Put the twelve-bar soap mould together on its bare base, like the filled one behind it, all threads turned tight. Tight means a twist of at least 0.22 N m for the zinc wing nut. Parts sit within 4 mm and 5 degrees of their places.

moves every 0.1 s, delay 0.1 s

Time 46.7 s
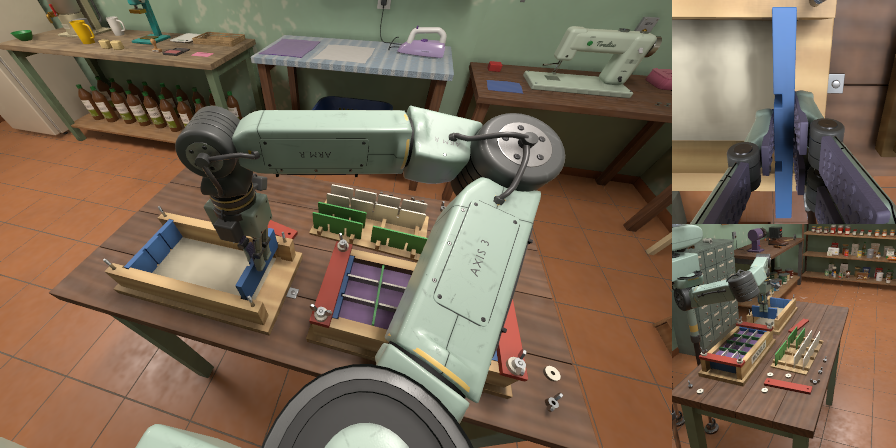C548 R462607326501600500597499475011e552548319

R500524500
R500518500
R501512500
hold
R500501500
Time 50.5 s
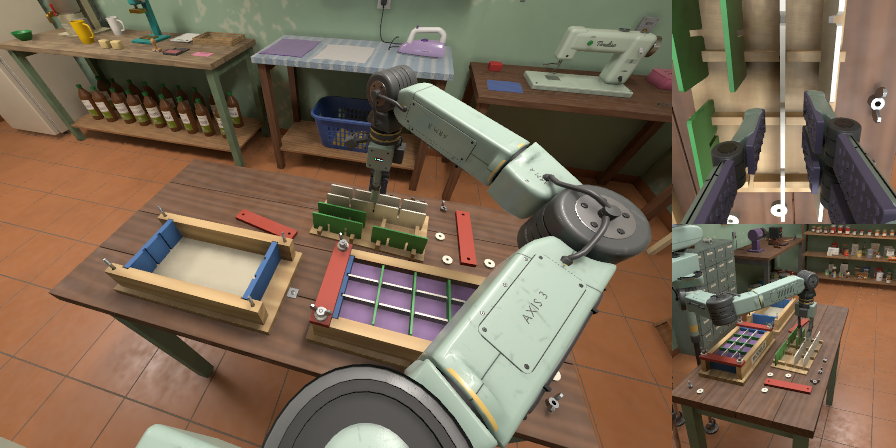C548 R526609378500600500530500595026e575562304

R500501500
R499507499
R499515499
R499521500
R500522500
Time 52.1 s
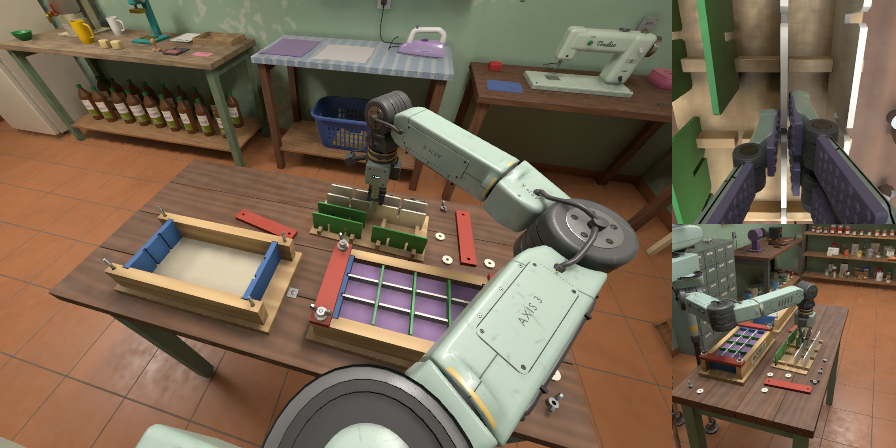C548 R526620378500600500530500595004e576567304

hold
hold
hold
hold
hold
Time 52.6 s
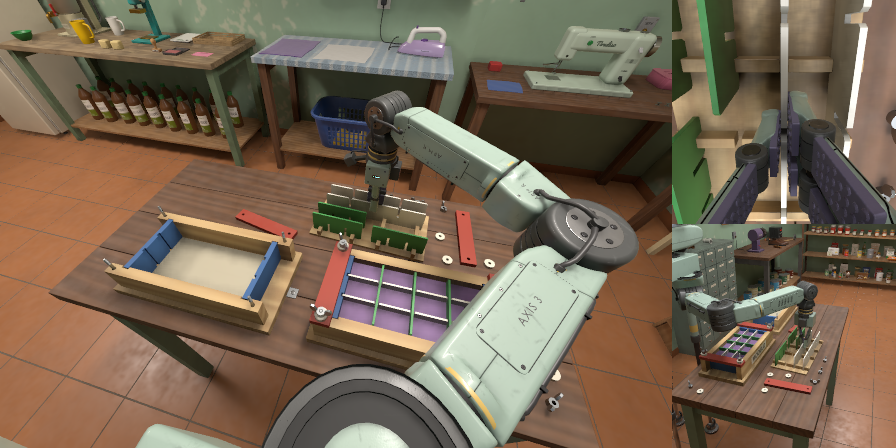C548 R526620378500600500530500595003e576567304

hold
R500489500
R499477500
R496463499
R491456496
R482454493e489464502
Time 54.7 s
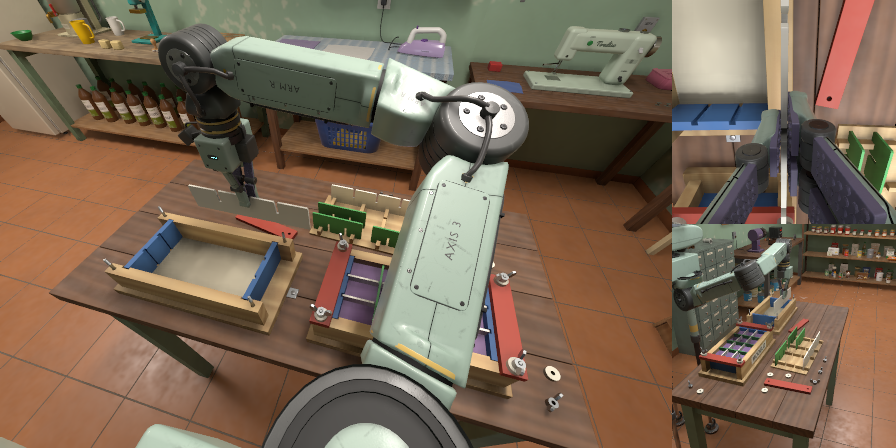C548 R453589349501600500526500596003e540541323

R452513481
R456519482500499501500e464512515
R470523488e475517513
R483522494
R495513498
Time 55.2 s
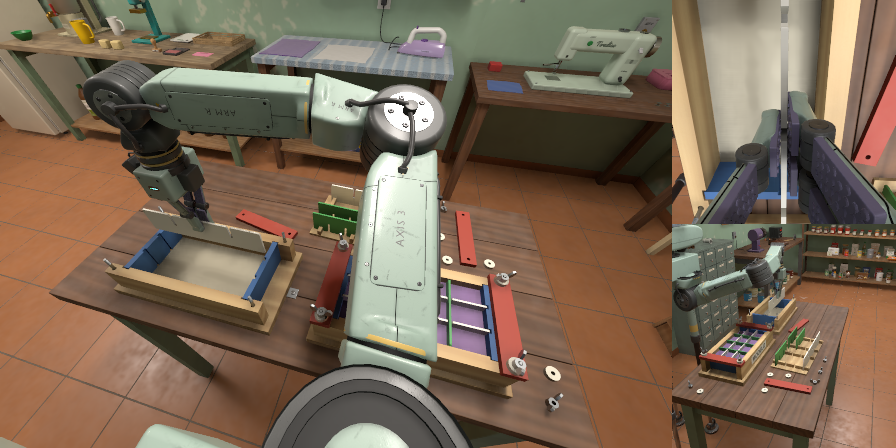C548 R432598340500600500525500597003e521544330

hold
R500500500500500500500
hold
hold
R501500500
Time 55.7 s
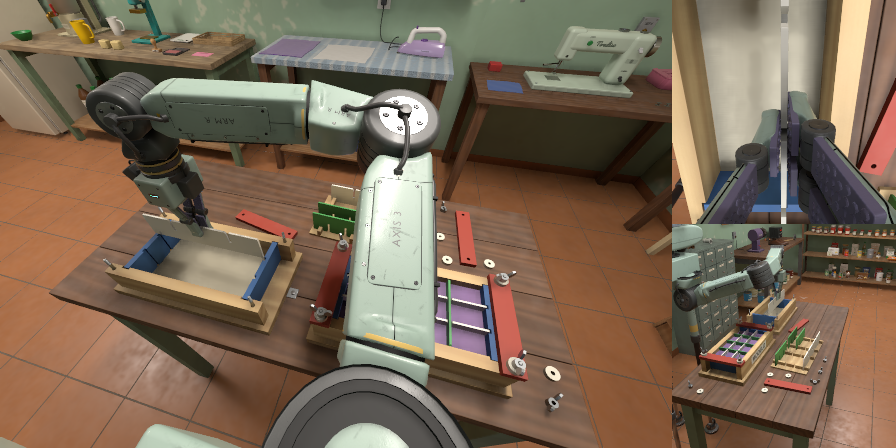C548 R431600340500600500525500597003e520546331

R501501500500500499500
R500503501
R500505500
R500506500
R500505500
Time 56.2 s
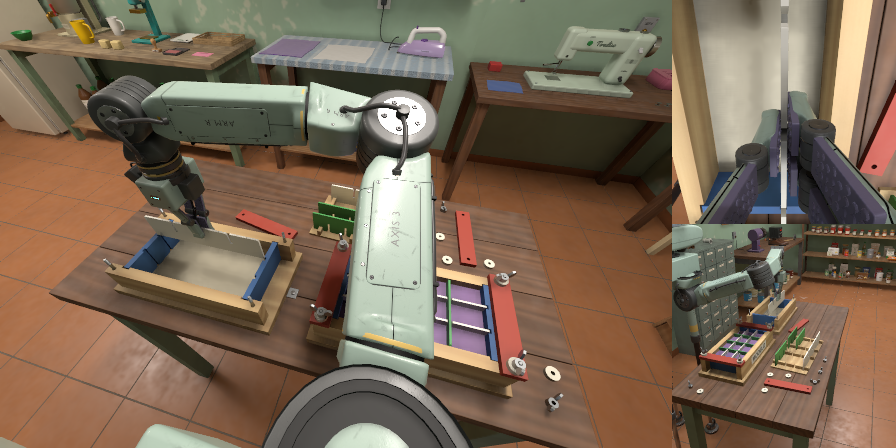C548 R431602340501600500525500597003e520546331

R500505500
R500505500
hold
hold
hold
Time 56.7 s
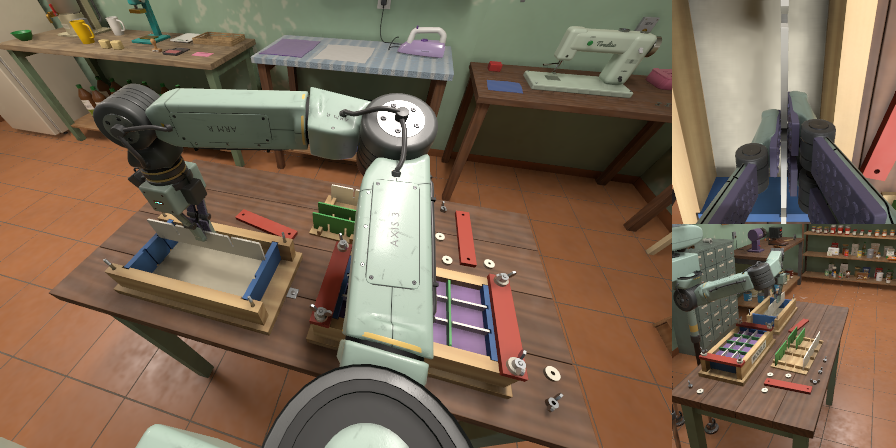C548 R431604340501600500525500597003e520547331

R500511500
R500522500
R500527500
R500524499
R500518499
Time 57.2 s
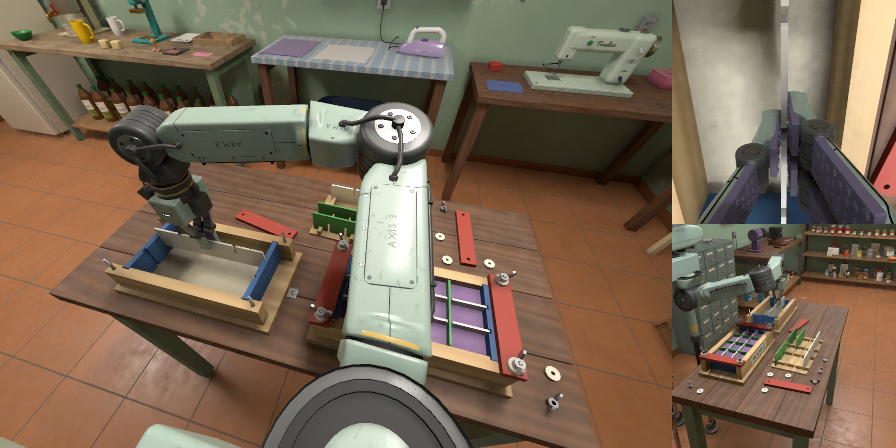C548 R431613340501600500525500597003e520550332

R500511500
R500506500
hold
hold
hold
R500500500500500500510
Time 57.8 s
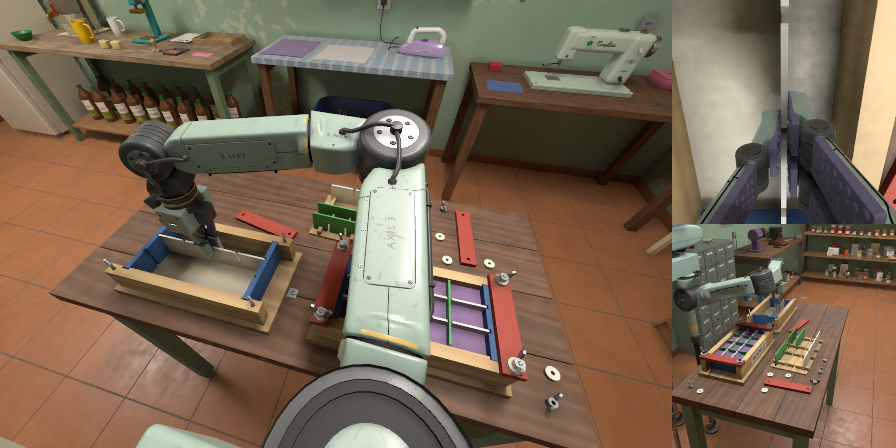C548 R431617340500600500525500597003e521553333

hold
hold
hold
hold
hold
hold
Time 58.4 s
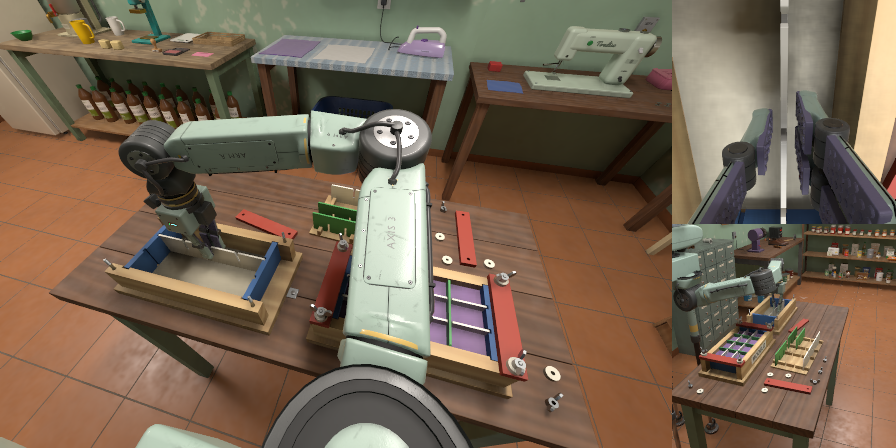C548 R431617340500600500525500597016e521553333

hold
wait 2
R502487501
R505474503
R517467508
R531469514
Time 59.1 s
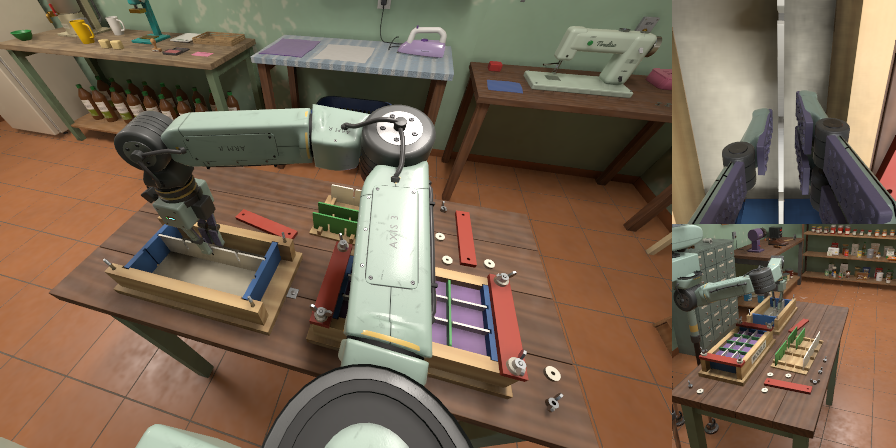C548 R432612340500600500525500597016e522550332

R543480521
R548492524500501500503
R550499524
R550500524
R552500525500501499500
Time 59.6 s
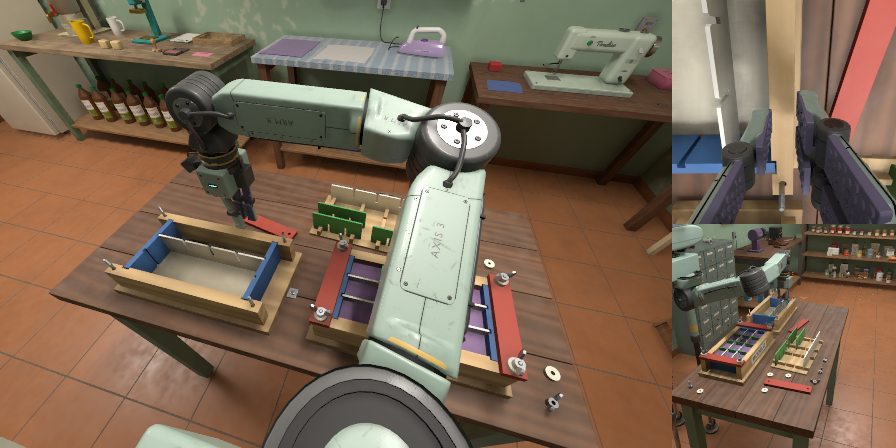C548 R453603351500600500526500597019e540548326

R552501525
R551500525
R551500524500501500500
R550500524500501500503
R550500524
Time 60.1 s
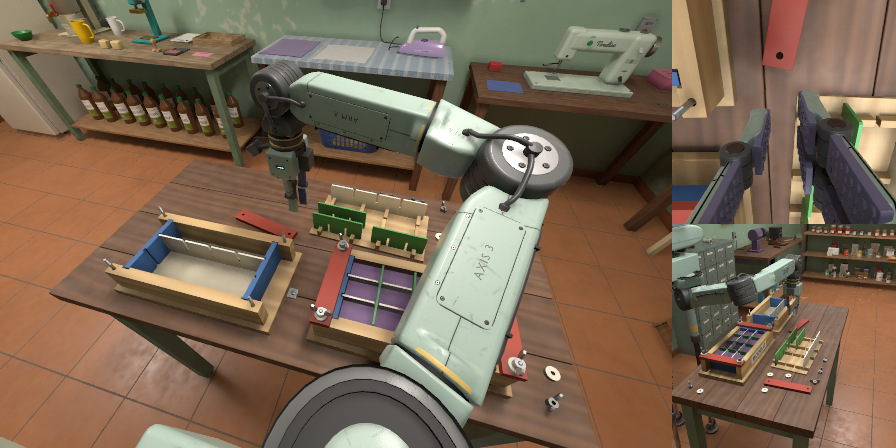C548 R480603364500600500527500596019e557551317

R551500525500501499500
R553501525
R551502524
R551503525500501500500
R550505525
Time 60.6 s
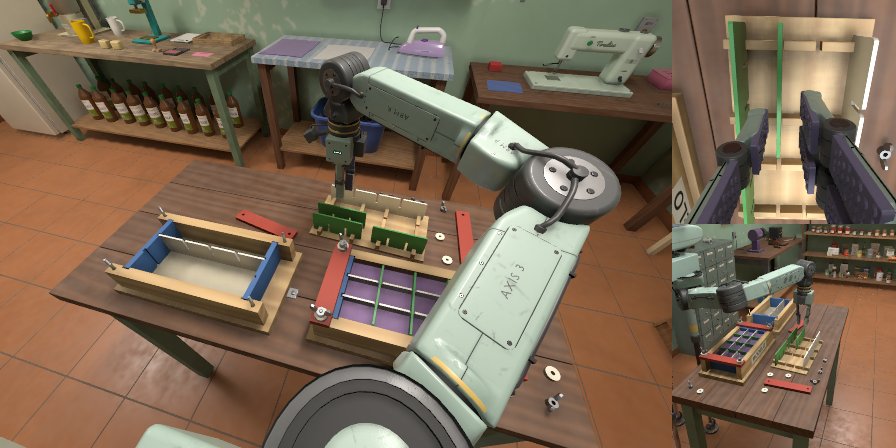C548 R507603377500600500528500596022e566554310

R548508523501501499500
R537512517501501499500
R524514511
R511509506
hold
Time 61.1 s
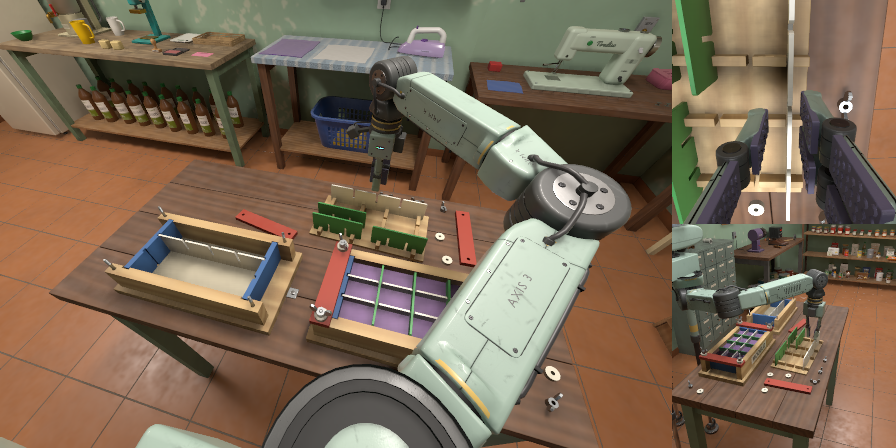C548 R528608387500600499530501595022e570558308

hold
hold
hold
R500508500
R499516499
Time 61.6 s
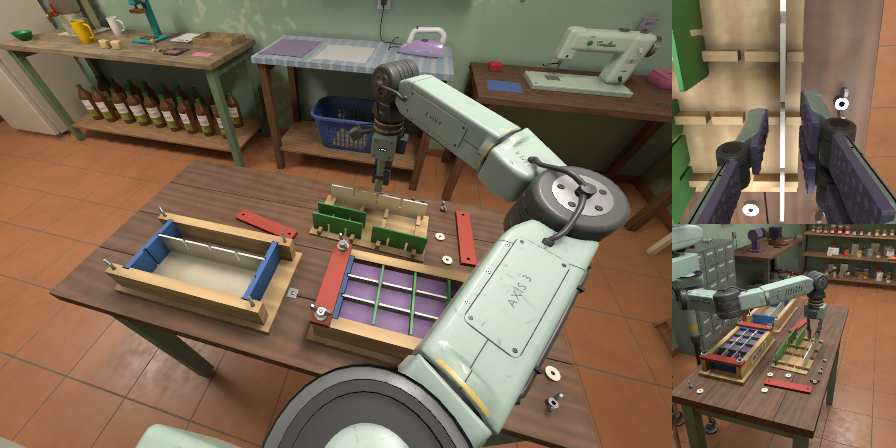C548 R529609388500600500530500595022e570559308

R499521499
R500521500
R500518500
R500514500
R500507500
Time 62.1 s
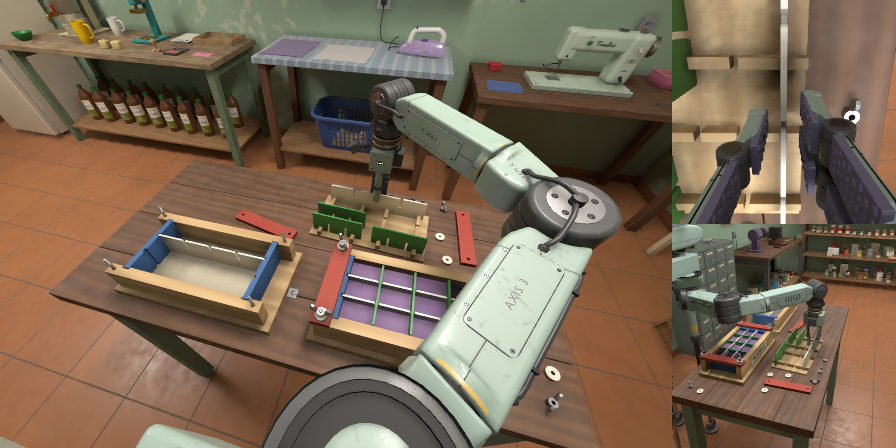C548 R529618388500600500530500595022e571563308

hold
hold
R500499500500501500478
hold
R500500500500500500500
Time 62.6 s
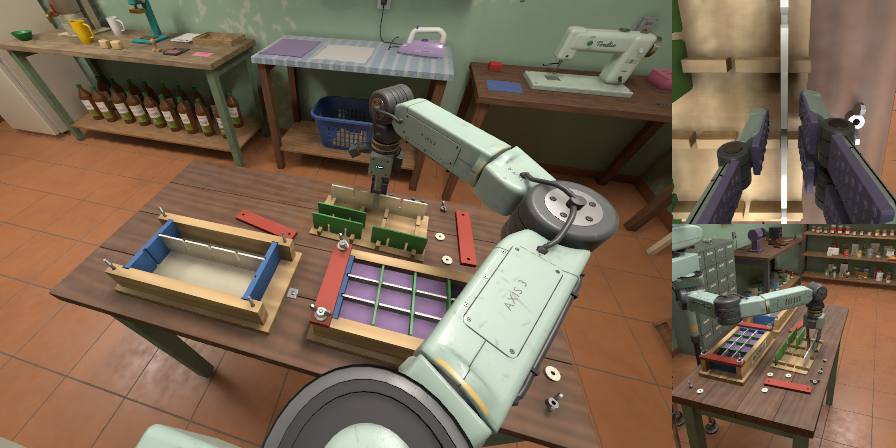C548 R529620388500600500531500595018e571564308

hold
hold
hold
hold
hold
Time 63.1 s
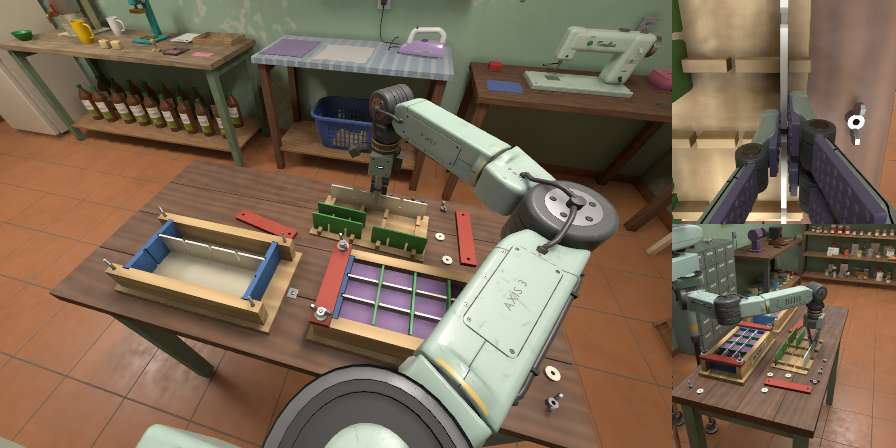C548 R529620388500600500530500595003e571564308

hold
hold
R500489500
R500476500
R496462498
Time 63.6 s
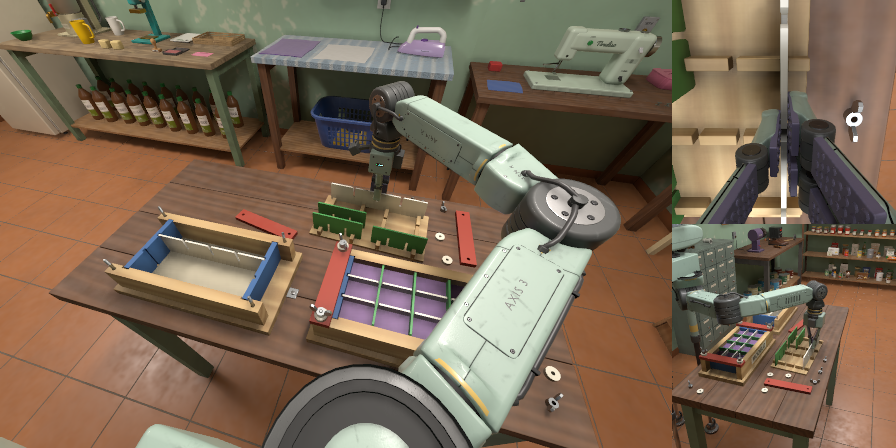C548 R529617388500600500530500595003e571563308

R491456495e494482501
R481453490
R472458484
R463466479500499500500
R458475476
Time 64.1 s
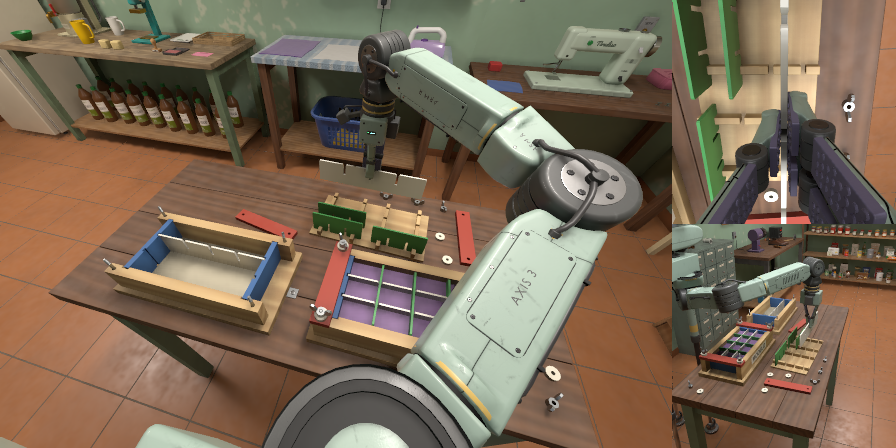C548 R520595383501600500530499595003e568553308

R455484474499499500500
R453490473
R451495472499499500500
R450498471
R452499472500499501500
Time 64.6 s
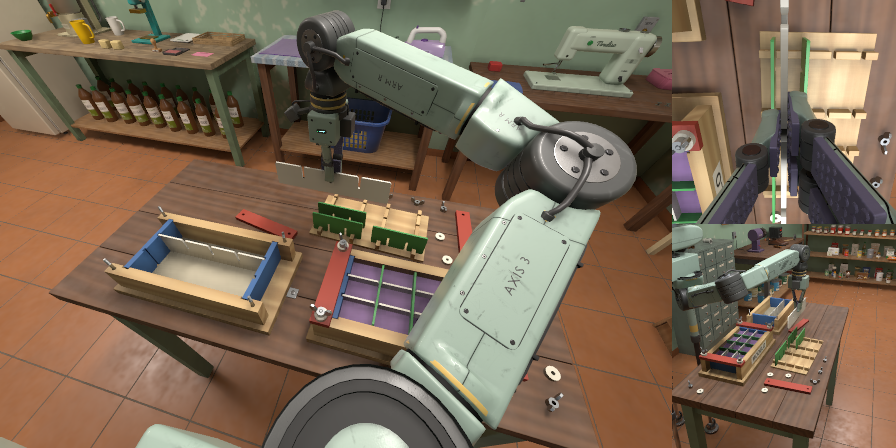C548 R495588368501600500529500596003e563546310

R452500472
R451500473499499501500
R451500472
R450500472
R451501472500499500500
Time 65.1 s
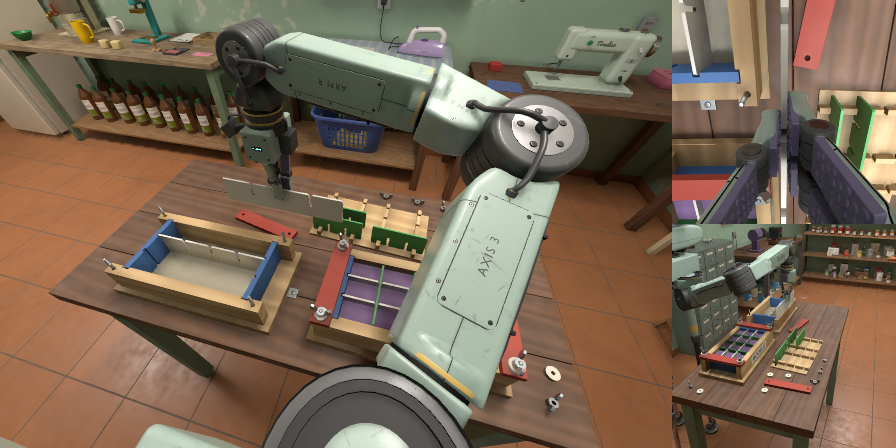C548 R470588353501600500528500596003e552542316

R451501471
R452502472500499501500e466508520
R451504472e463512521
R452508473500499501500e461506517
R453514473
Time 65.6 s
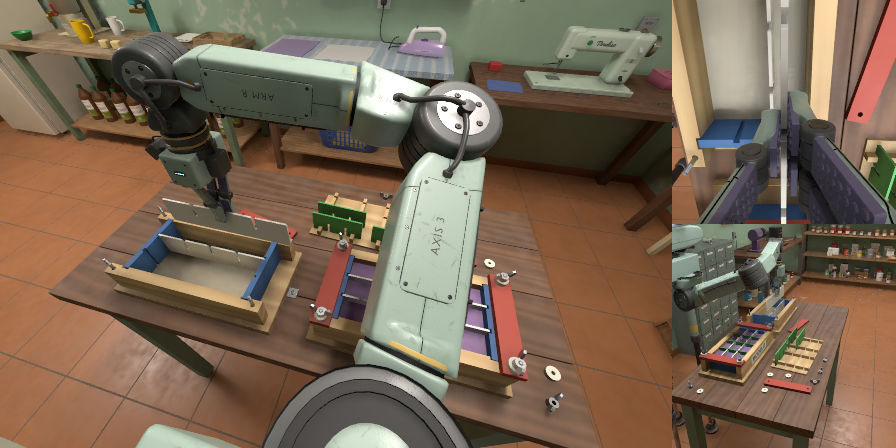C548 R444589338501600500526500597003e534541325

R459519476
R472523484500499501500
R484522491
R494513497
hold
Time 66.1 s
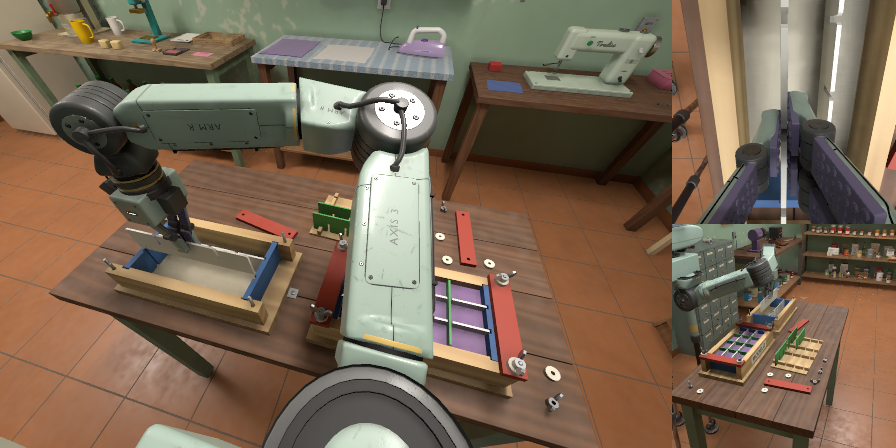C548 R428600329500600500525500597003e518543330

hold
R501500500
hold
R500501500
R500501501499501499500
R500503501
R500505500
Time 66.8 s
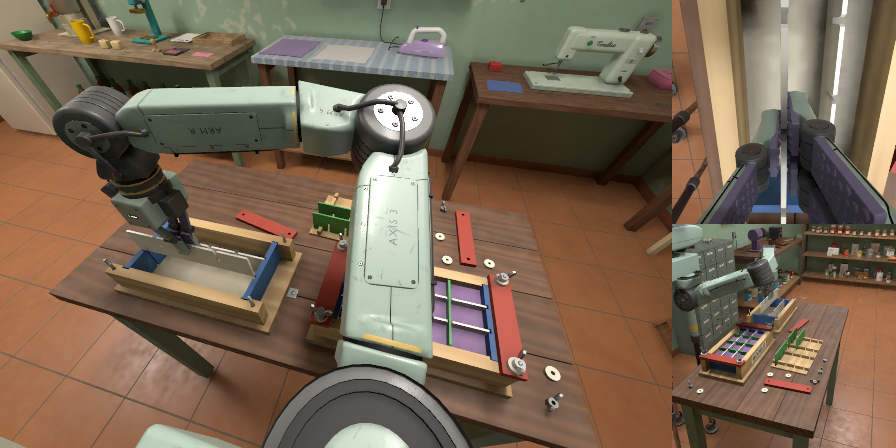C548 R428601329500600500525500597003e518544330

R500505500
R500505500
R500505500
R500505500
hold
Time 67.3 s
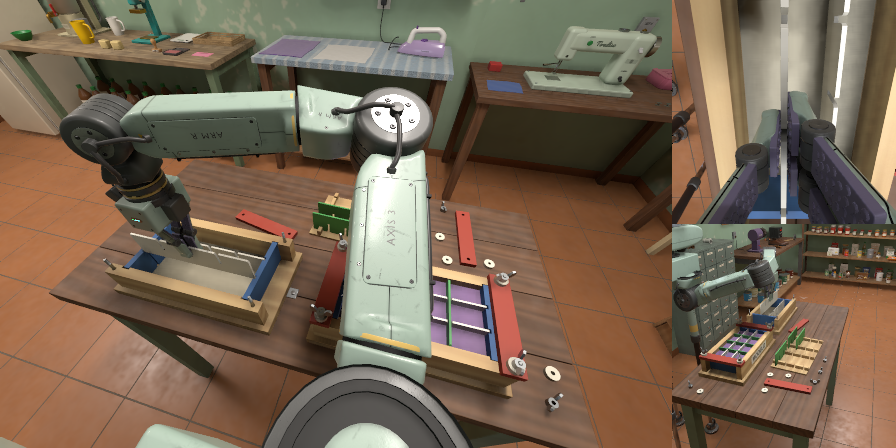C548 R428603329501600499525500597003e518545331

hold
hold
R500511500
R500522500
R500528500
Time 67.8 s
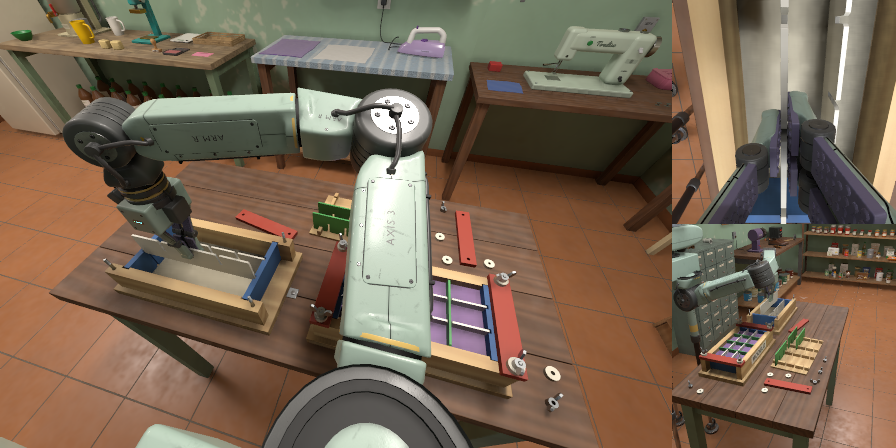C548 R428605329501600499526500597003e518546331

R500524499
R500518499
R500512500
hold
hold
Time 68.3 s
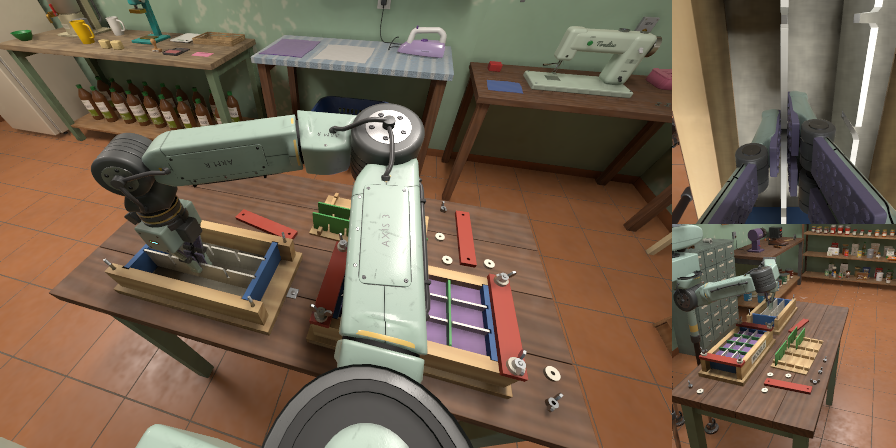C548 R428617329501600499526500597003e518551333

hold
R500501500500500500510
hold
hold
hold
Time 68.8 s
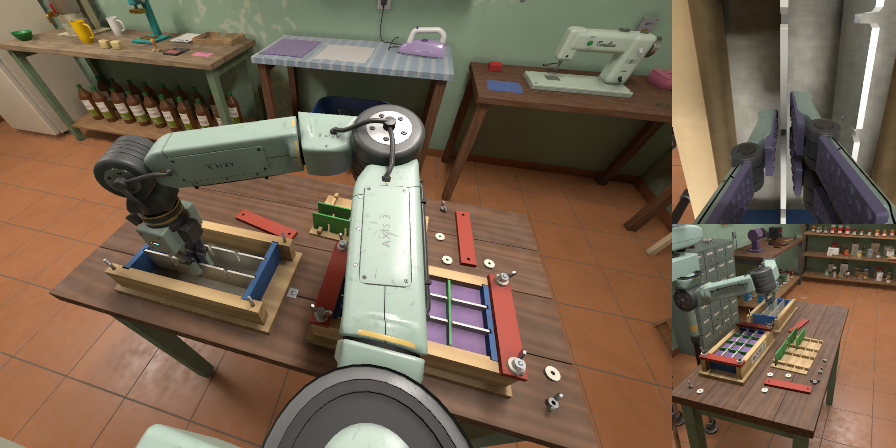C548 R428617329500600500526500597012e518551333

hold
hold
hold
hold
R502487500
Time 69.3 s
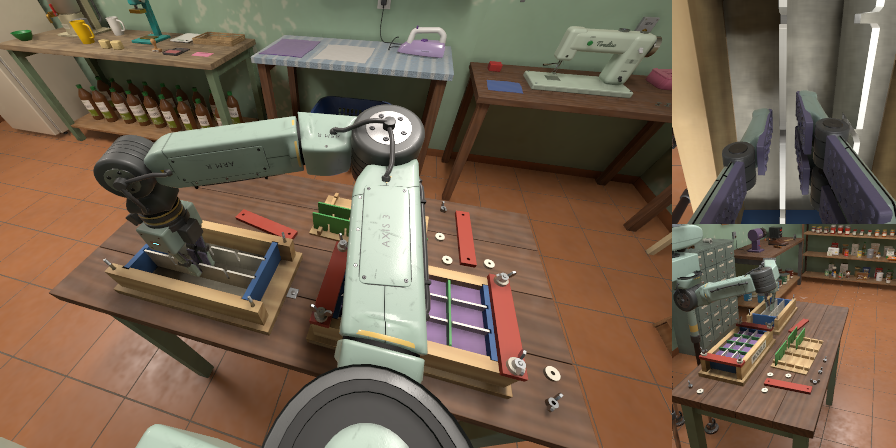C548 R428617329500600500526500597016e518551333

R505473501
R514462503
R525459506
R538467508
R547478510500501499503
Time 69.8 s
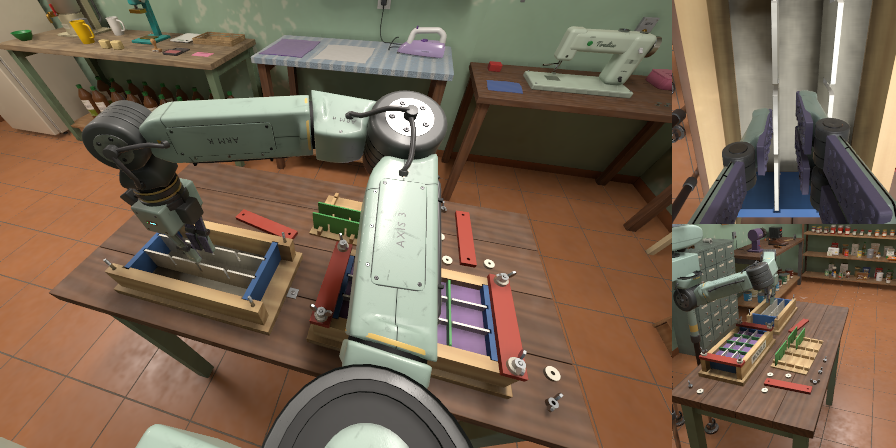C548 R434603330500600500526500597016e524545330

R553489512
R554496512
R555500512
R555501512500501500500
R555500512
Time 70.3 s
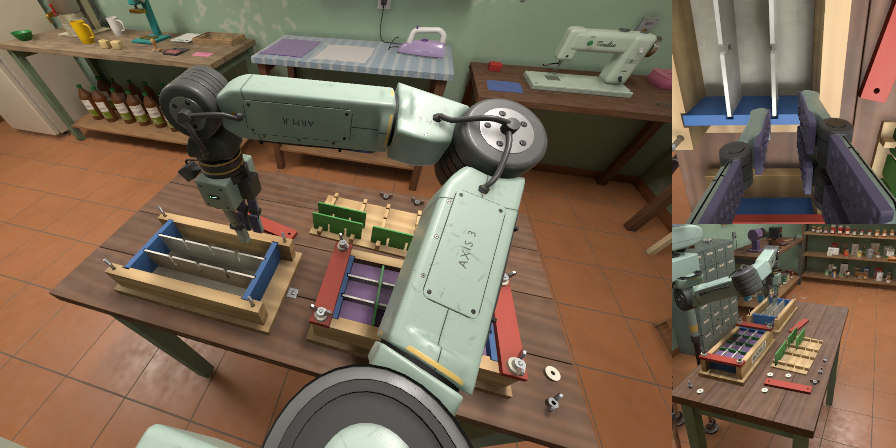C548 R460597336500600500526500596019e549545320

R555500512e540514474
R554500511
R554500512500501499503
R555500512
R554500512e527505468
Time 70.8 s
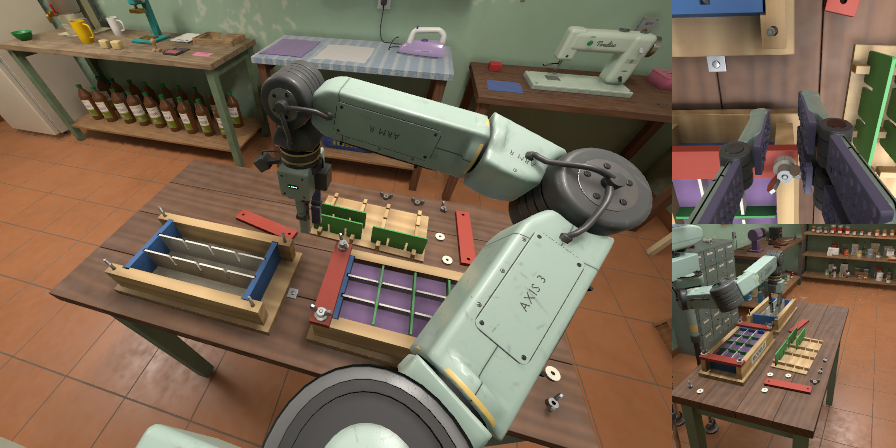C548 R490597343500600500528500596020e570552305

R554501512500501499500e523502468
R555503512e520497467
R555505512500501500500e518501469
R554508512
R550514511500501500503e513504475
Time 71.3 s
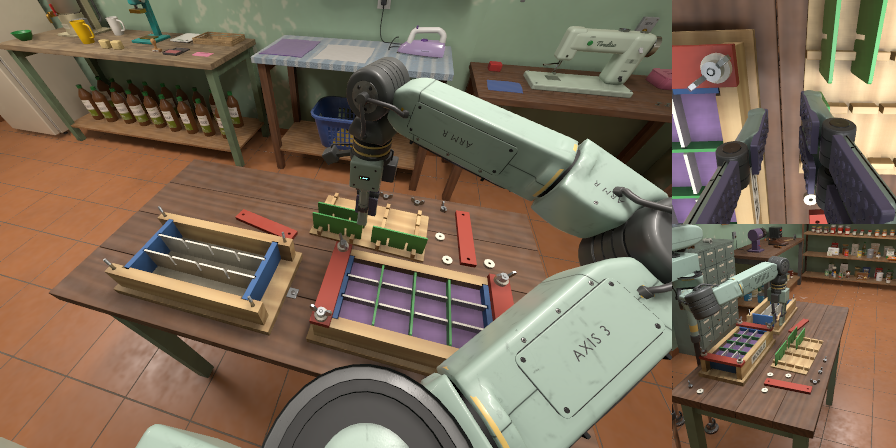C548 R519598349500600500529500596022e583554288

R547519510e510498476
R534522507e507501484
R517521504
R506514502
R501505500
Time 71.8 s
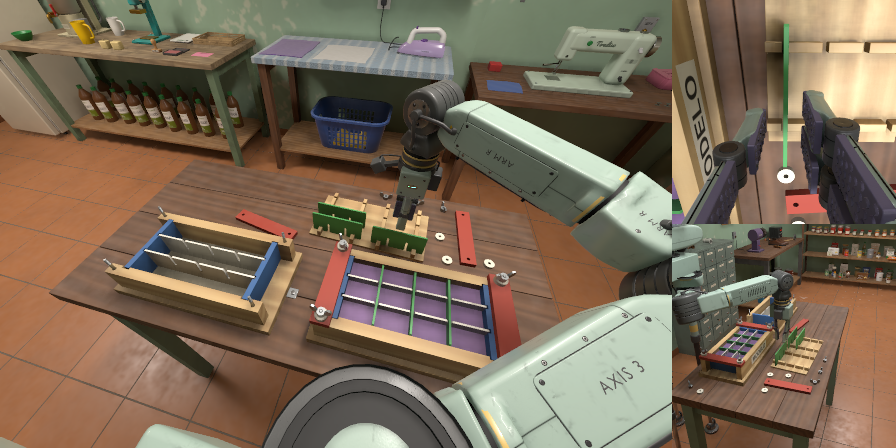C548 R539608354499600500530501595025e588557279

hold
hold
R500509500500500499500
R500517500
R499519500
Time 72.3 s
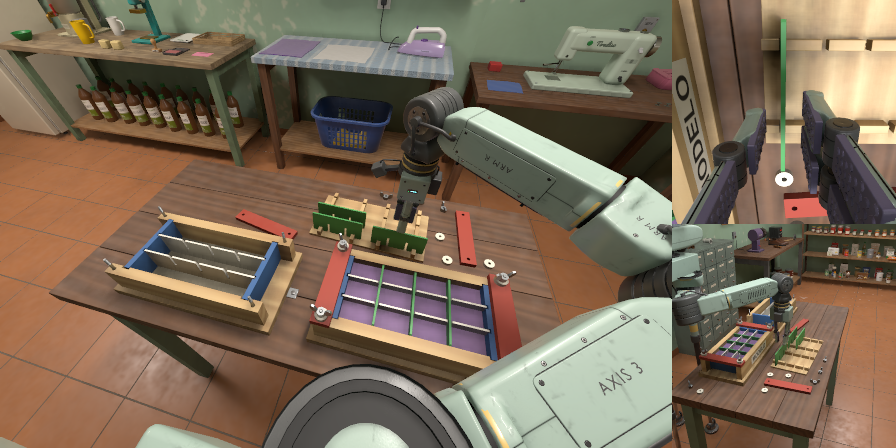C548 R539610354500600500530500595025e589558279

R500515501
R500509500
hold
hold
R500499500500501500475
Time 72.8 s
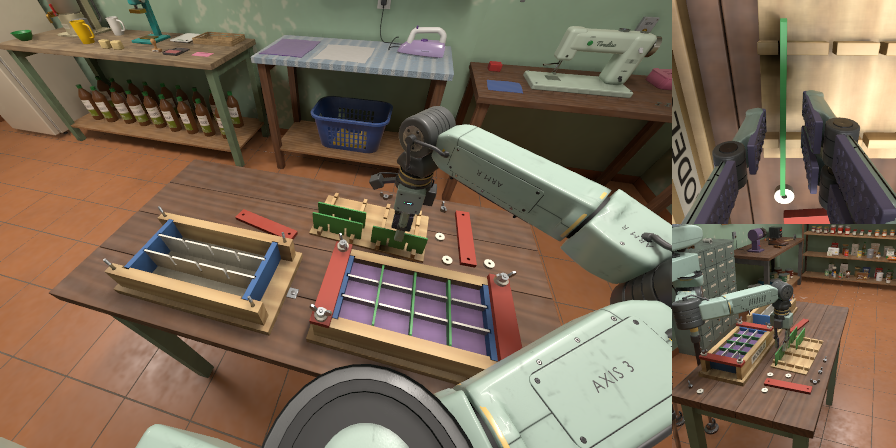C548 R539617354501600500530500595025e589561279

hold
R500500500500500500500
hold
hold
hold
